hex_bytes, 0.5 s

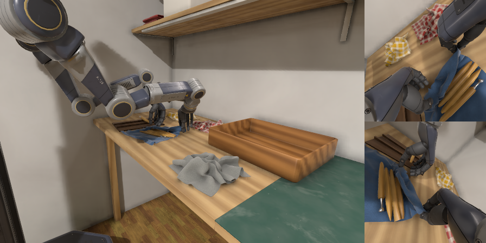R 5 285 895, -1 100 3, -27 -3 96, 0, tips 15 41 125, 21 51 126, 5 49 125, -13 46 122, -28 49 109. L -137 272 956, -24 94 -24, -66 -34 -67, 35, tips 14 -22 124, 22 -72 126, 4 -71 126, -13 -71 121, -28 -73 109. Base. Camera 1070, 0 27 96, 100 -1 0

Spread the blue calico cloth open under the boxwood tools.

800800800800800800FFF8008008008008008008008008008008008008008008007FF7D6878800800800A6D8087F780C7F480E8018008017F4800800800800800800800800800
